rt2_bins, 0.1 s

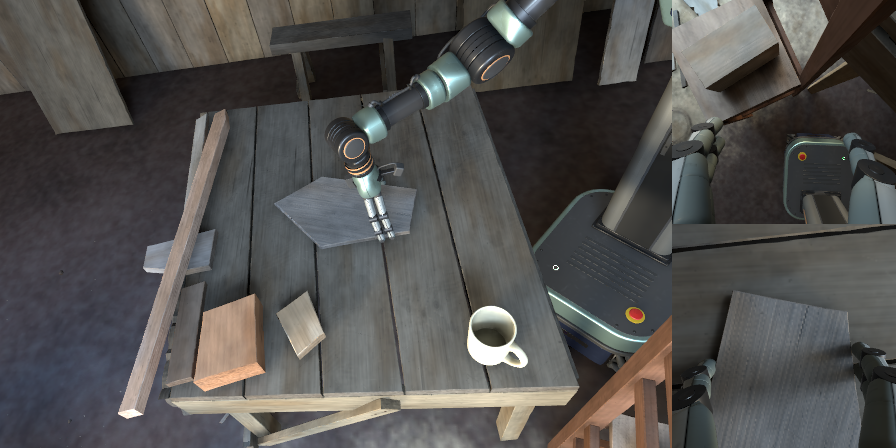R 523 -429 695, -16 19 -97, 71 71 2, 126, tips 0 -82 142, 12 79 143, -12 83 141. L 381 238 756, 24 0 -97, 0 -100 0, 126, tips 0 75 145, 12 -74 147, -12 -74 147. Camera 991 73 1599, -32 -50 -81, -69 70 -16

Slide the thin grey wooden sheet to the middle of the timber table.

0 128 128 132 128 128 128 0 128 124 126 128 132 127 128 131 127 128 128 128 128 128 128 0 128 128 128 128 128 128 128 128 128
